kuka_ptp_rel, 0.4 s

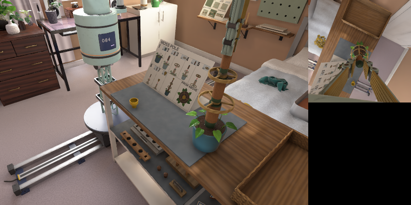R joints 1 55 52 0 73 161, 1048 -15 468, 0 0 -100, 31 -95 0, 28. Torso joints 317. Camera 1377 -596 698, -62 51 -60, 62 78 2

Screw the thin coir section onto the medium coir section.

PTP_REL {A1 -0.03, A2 -0.04, A3 0.00, A4 0.01, A5 0.00, A6 1.47}
GRIP(43.7)
